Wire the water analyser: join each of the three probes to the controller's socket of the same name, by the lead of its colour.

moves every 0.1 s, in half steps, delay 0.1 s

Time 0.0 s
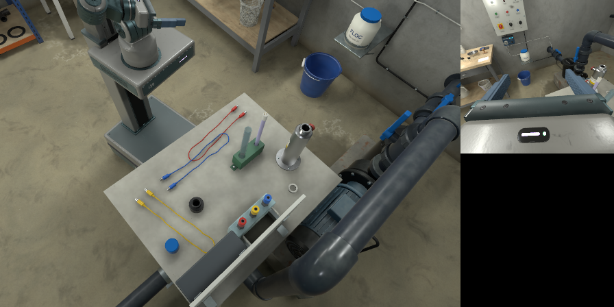C562 R471646442588525540541502409110e397602499

hold
B505500496
B518500485
B534499470
B547498458
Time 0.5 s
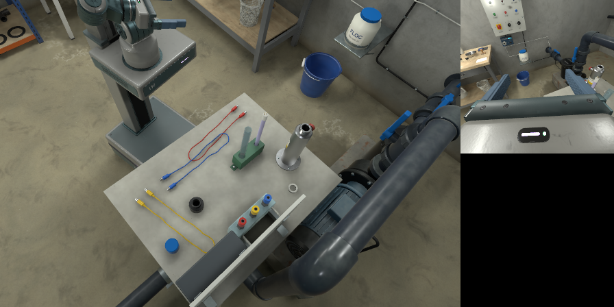C562 R473645439589525538539502408110e399602497

B553498453
R499500498 B550498458
B540499466
B524499480
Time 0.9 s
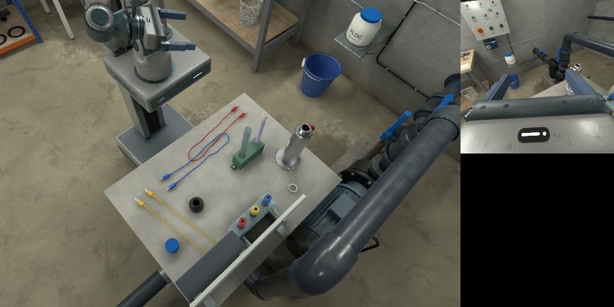C562 R483646415593525525526502403110e419602483

hold
hold
hold
hold
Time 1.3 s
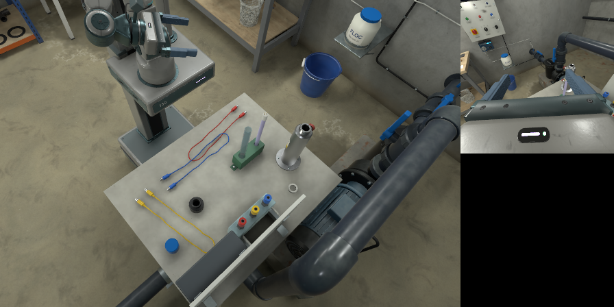C562 R483645413594525524525502403110e420602482

hold
hold
hold
hold
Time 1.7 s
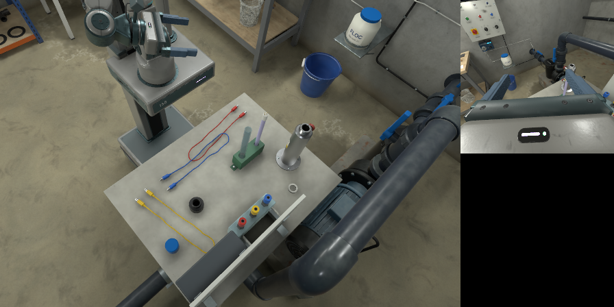C562 R484646413594525524525502403110e420602482

R489498479500500500497
R475498458499498503491
R466514436491490510500
R464536426486480517494
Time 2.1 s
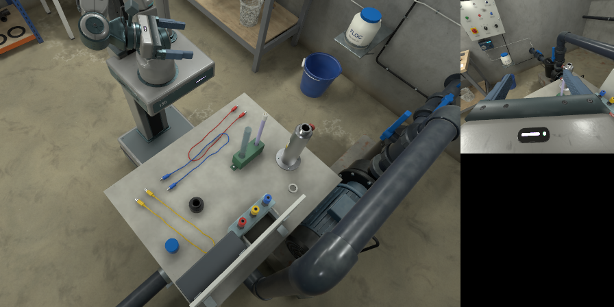C562 R479646406592529526527500404101e425599473

R466560427483474521500
R472576431484474522495
R476582441485472522500
R478584444488470523495
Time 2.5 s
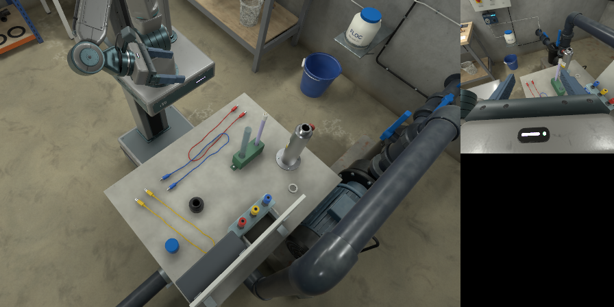C562 R473660392580546538545495411090e443597448

R479586446490468522500
R479584448492466521495
R480580454493464518500
R481576456496464515495
